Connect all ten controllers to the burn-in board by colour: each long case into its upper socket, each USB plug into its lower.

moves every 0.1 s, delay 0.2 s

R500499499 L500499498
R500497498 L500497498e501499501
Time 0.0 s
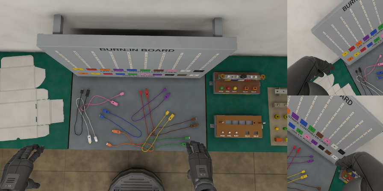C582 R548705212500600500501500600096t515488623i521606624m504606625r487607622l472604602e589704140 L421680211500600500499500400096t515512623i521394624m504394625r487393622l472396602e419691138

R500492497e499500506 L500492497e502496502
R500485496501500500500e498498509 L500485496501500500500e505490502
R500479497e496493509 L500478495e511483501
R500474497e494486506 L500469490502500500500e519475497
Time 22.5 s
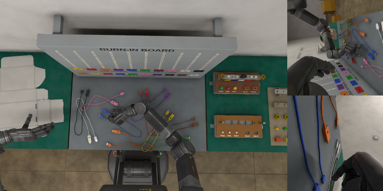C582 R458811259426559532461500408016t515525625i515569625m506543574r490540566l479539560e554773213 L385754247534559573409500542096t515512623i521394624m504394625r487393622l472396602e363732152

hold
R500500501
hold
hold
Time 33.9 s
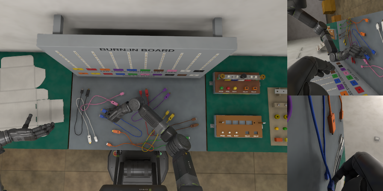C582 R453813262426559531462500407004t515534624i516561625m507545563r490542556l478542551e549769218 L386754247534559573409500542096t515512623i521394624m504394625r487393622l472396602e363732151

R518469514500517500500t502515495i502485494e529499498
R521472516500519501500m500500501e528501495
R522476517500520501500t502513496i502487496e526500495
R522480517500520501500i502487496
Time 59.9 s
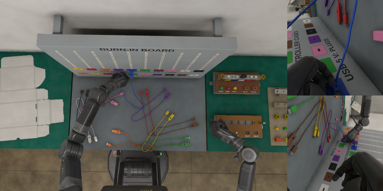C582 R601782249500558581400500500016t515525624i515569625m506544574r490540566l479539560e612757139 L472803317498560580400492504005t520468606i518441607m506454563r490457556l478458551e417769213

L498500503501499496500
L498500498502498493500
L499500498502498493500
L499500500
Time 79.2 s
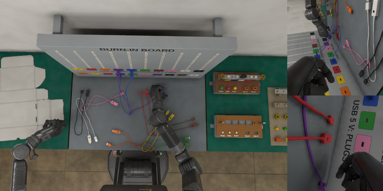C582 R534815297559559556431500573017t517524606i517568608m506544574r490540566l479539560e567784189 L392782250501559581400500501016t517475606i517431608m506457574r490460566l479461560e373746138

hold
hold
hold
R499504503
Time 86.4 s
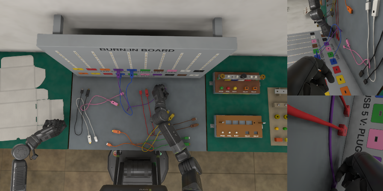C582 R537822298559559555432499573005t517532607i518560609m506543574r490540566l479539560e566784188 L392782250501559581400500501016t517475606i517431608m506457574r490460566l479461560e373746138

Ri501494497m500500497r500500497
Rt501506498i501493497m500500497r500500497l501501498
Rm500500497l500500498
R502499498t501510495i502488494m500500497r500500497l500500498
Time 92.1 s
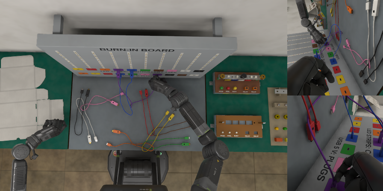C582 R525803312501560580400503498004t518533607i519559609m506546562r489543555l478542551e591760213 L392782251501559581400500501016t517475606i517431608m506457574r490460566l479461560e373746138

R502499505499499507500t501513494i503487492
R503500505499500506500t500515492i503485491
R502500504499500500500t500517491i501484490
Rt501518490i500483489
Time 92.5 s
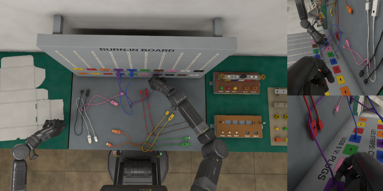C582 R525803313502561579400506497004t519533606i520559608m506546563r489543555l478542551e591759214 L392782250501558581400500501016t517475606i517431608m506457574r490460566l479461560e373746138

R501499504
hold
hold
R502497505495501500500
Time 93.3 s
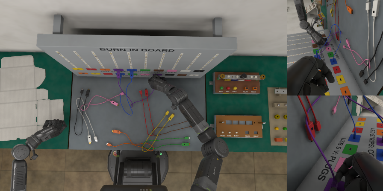C582 R525803313502566575400507497004t519533607i518559608m506546563r489543555l478542551e590758216 L392782250501558581400500501016t517475606i517431608m506457574r490460566l479461560e373746138

R502504505512500500500
R502501506504500500500
R502498507494500500500
R502497508488501501500
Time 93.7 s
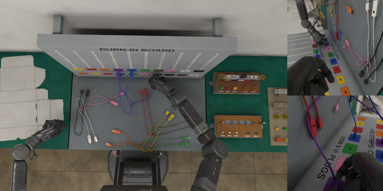C582 R525803313502557582400507497004t520533606i518559608m506546563r489543555l478542551e590760214 L392782250501558581400500501016t517475606i517431608m506457574r490460566l479461560e373746138

R502497509488501501500
R502499508497500500500
R503502508506500500500
R503503507513500500500
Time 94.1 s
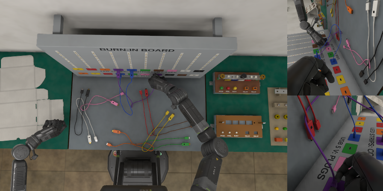C582 R525803314502566575400506497004t520533606i518559608m506546563r489543555l478542551e589758217 L392782250501558581400500501016t517475606i517431608m506457574r490460566l479461560e373746138

R503503508513500500500
R502501509504500500500
R502499510494501500500
R502497511488501500500
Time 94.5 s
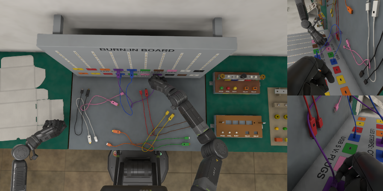C582 R525803314502556583400507497004t520533606i518559607m506546563r489543555l478542551e590760214 L392782250501558581400500501016t517475606i517431608m506457574r490460566l479461560e373746138

R502497509488501501500
R502497507497500501500
R502500505506500500500
R502502506512500500500
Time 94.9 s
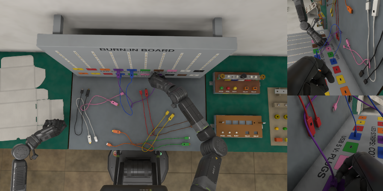C582 R525803315502566575400507497004t520533606i518559608m506546563r489543555l478542550e588758218 L392782251501559581400500501016t517475606i517431608m506457574r490460566l479461560e373746138

R502503506512500500500
R502501506504500500500
R502499506495501500500
R502498506493501501500
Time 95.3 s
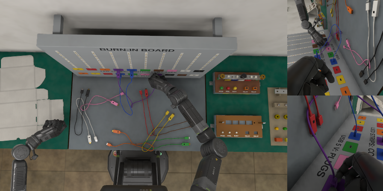C582 R525803315502557582400507497004t520533606i518559607m506546563r489543555l478542551e589760215 L393782250501558581400500501016t517475606i517431608m506457574r490460566l479461560e373746138

R502499506
R502499506499500500500
hold
hold
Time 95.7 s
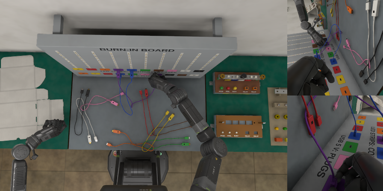C582 R525803315502562579400506497004t520533606i518559607m506546563r489543555l478542551e589759216 L392782250501558581400500501016t517475606i517431608m506457574r490460566l479461560e373746138

hold
R502500503
R501500501
R501500500
hold
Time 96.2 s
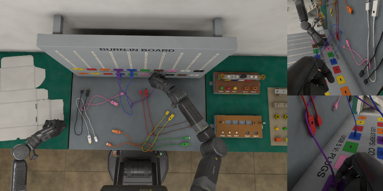C582 R525803315502562579400507497004t520533606i518559608m506546563r489543555l478542551e589759216 L392782250501558581400500501016t517475606i517431608m506457574r490460566l479461560e373746138

hold
hold
Rt500510495i502491495
Rt501500500i500499500
Rt500499500i500501500
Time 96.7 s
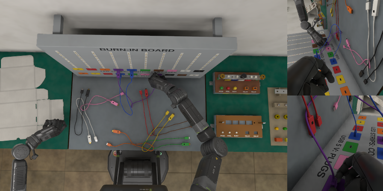C582 R525803315502562579400507497004t520533607i518559608m506546563r489543555l478542551e589759216 L392782251501559581400500501016t517475606i517431608m506457574r490460566l479461560e373746138

Rt500498500i500502500
Rt500497501i500502500
Rt500496501i500503500
Rt498496500i499505500m500499504r500498504l500498503
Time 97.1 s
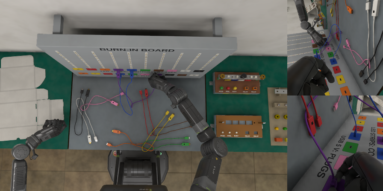C582 R525803315502562579400507497006t521531607i518560608m506546563r489543555l478542551e589759216 L392782250501559581400500501016t517475606i517431608m506457574r490460566l479461560e373746138

Rt497499499m500498507r500499503l500499503
Rm500498507r500498506l501498506
Rm500499507r500499503l501499503
R501500496501501502500
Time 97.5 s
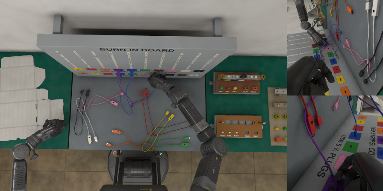C582 R525803315502562579400507497012t519527607i517565608m506544567r490542558l478541553e589759216 L392782251501559581400500501016t517475606i517431608m506457574r490460566l479461560e373746138

R502501490502502504500r500500502l500500502
R502503485502502505500
R502503484502502504500m500500501
R501502487502502503500r500500502l501500502
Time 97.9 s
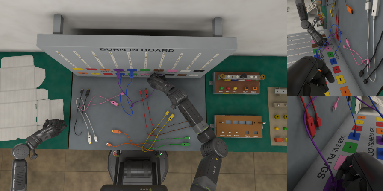C582 R525803314502561579400505499011t518528606i517566608m506543573r490541562l478540556e590760214 L392782251501559581400500501016t517475606i517431608m506457574r490460566l479461560e373746138

hold
R501500499501500501500r500500502
hold
Rr500499501
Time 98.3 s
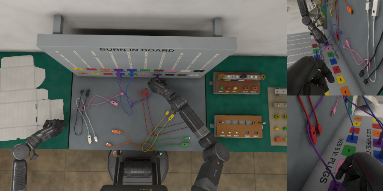C582 R525804309501559581400500501011t518528606i517566608m506543574r490541564l478539559e592763209 L392782250501559581400500501016t517475606i517431608m506457574r490460566l479461560e373746138

Rt500503500i501497500
Rt500505500i501495500
R500500500
Ri500495500
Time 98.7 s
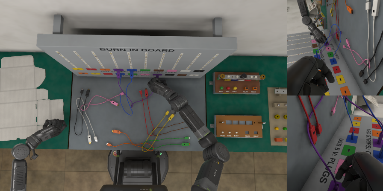C582 R525804309501559581400500501010t518529606i518565608m506543574r490540566l479539559e592762209 L392782251501559581400500501016t517475606i517431608m506457574r490460566l479461560e373746138

Ri500495500
Rt500501500i501495500
Rt500502500i501495500
Rt500503500i501495500
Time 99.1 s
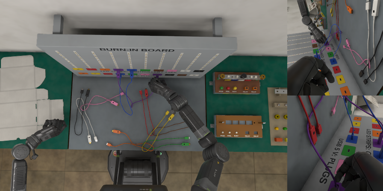C582 R525804309501559581400500501003t518533606i518559608m506543574r490540566l479539559e592762209 L392782251501559581400500501016t517475606i517431608m506457574r490460566l479461560e373746138

Rt500504500i500495500
Ri500495499
Rt500503500i500498499
Rt500502498i501496498
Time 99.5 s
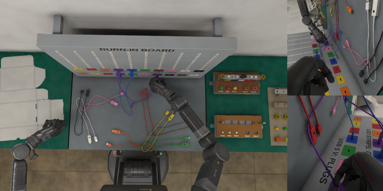C582 R525805309501559581400500501000t518536607i519553608m506543574r490540566l479539559e592762209 L392782251501559581400500501016t517475606i517431608m506457574r490460566l479461560e373746138

Rt501510494i502489493m500500498r500501498l500500498
R501499501t502516489i504483488m500500497r500500497
R501499502t503519488i504482486m500500497l501500497
R501498503t502517490i503485488m500500497r500500497
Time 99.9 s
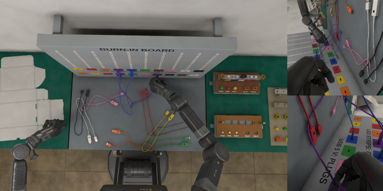C582 R525805309501559581400500501000t518537607i520552608m506543574r490540565l479540559e592762209 L392782251501559581400500501016t517475606i517431608m506457574r490460566l479461560e373746138

R501498505t501513494i503489493m500500497r500500497l501501498
R501498506t501513493i503488492m500500497l500500498
R501497508t501514493m500500497r500500497l500500498
R501497509t501514492i503487491m500500497l500500498
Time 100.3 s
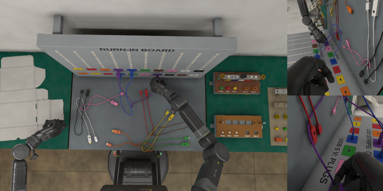C582 R525805309501559581400500501000t519539605i520549606m506543569r490540562l479540556e592762209 L392782250501558581400500501016t517475606i517431608m506457574r490460566l479461560e373746138

R502497511t501515492m500500497r500501498l500501498
R502497512t501516491m500501498r500501498
R501497513i503486490m500501498l500501499
Rt501517491r500501499l500501499
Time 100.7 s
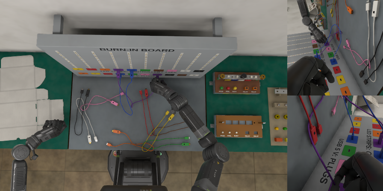C582 R525805309501559581400500500000t519539605i520549606m507543566r490540559l478540553e592762210 L393782250501558581400500501016t517475606i517431608m506457574r490460566l479461560e373746138

Rt501517490i503485489m500501499r500501499l500501499
Ri503485490m500501499r500501499
Rt501514493i503488492r500501499
Rt500511495i502490494m500500501r500501500
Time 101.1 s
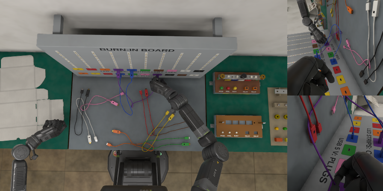C582 R525805310500559581400500500000t519539605i520549606m507544564r490542557l478542552e591762211 L392782250501558581400500501016t517475606i517431608m506457574r490460566l479461560e373746138

R503498507t500508497i501493496m500499502r500500501l501499501
R503498503t500505499i501495498m500499503r500500502l501499502
R503498500t499503499i500497499m500499504r500499503l501499503
R502498498r500499503
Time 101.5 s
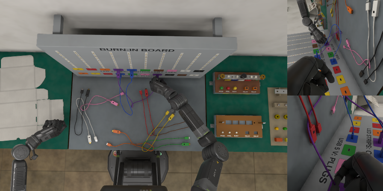C582 R525804310500559581400500501000t519538605i520549606m507545564r490542557l478542552e591762211 L392782250501558581400500501016t517475606i517431608m506457574r490460566l479461560e373746138

R502499498t499503499m500500503r500499503l500499502
Rl500499502
R502499500m500500502
hold
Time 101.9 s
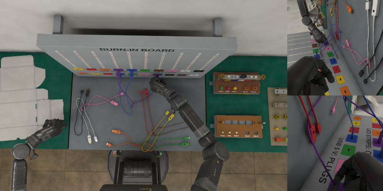C582 R525804310501559581400500501000t518539606i519550607m507544568r490541561l479540555e592762210 L392782251501559581400500501016t517475606i517431608m506457574r490460566l479461560e373746138

hold
hold
Rt500502499i501498498r500500501
Rt499496501i499506500m499500502r500500502l500500502
Rt499491499i498516500m499499503r500499503l501499502
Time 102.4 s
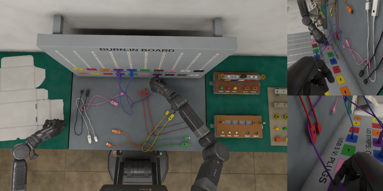C582 R525804310501559581400500501000t518539606i519550607m507543570r490541562l478540556e592762210 L392782251501559581400500501016t517475606i517431608m506457574r490460566l479461560e373746138

Rt499487501i497517500m500499503r500499503l501499503
Ri498513500m500500502r500500502l500500502
Rt500494501i499505500m500501502
Rt500498500m500501501
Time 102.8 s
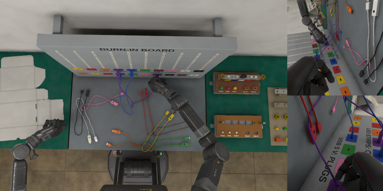C582 R525804310501559581400500501011t517528606i517566608m506543573r490540565l479539559e592762210 L393782251501559581400500501016t517475606i517431608m506457574r490460566l479461560e373746138

hold
R503497496
R507492488
R512488480499500501500
